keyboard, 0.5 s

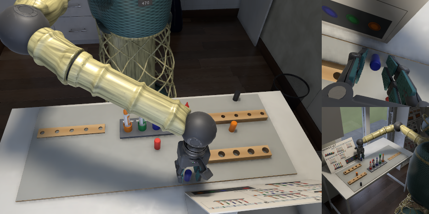R 103 730 361, 0 100 0, -99 0 -11, 43. Camera 781, 2 76 65, 100 -2 0

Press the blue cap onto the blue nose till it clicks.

> f2 x38
